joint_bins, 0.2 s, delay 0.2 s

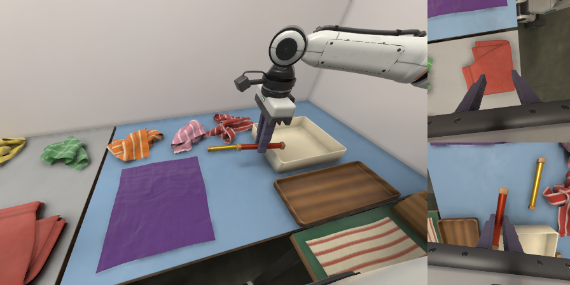R joints 113 51 -102 104 105 -92 -26, 442 -247 107, -1 0 -100, 98 -21 -1, 17. L joints 129 82 -101 117 -72 112 -53, 331 389 169, 0 0 -100, -100 1 0, 60. Torso joints 210. Base. Head -15 42. Camera 151 -22 426, 72 -19 -67, -26 -97 0

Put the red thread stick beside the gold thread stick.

119 112 126 111 125 136 121 25 128 128 128 128 128 128 128 120 129 128 128 128 128 128
